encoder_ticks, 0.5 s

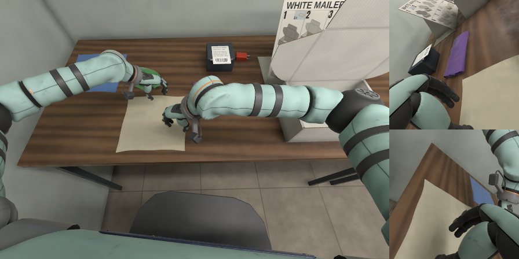R joints 73 28 -71 111 73 -72 49, 379 93 109, 0 -1 -100, 35 94 -1, 39, tips 13 13 104, 18 65 105, 3 65 105. L joints 55 60 -57 95 94 -51 2, 536 197 62, 1 -1 -100, -62 78 -1, 40, tips 13 -13 104, 18 -65 105, 4 -65 106. Torso joints 239. Base. Head 6 54. Camera 131 8 565, 47 6 -88, 10 -100 -1
2876,2368,1239,3311,2875,1233,2605,39,13,13,104,18,65,105,3,65,105,2672,2735,1396,3124,3113,1464,2069,40,13,-13,104,18,-65,105,4,-65,106,239,0,0,2048,2112,2666

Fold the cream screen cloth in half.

2887,2268,1214,3189,2928,1308,2401,39,13,13,104,18,66,105,3,66,105,2686,2691,1439,2974,3368,1332,1722,40,13,-13,105,18,-66,105,4,-65,106,239,0,0,2048,2113,2666
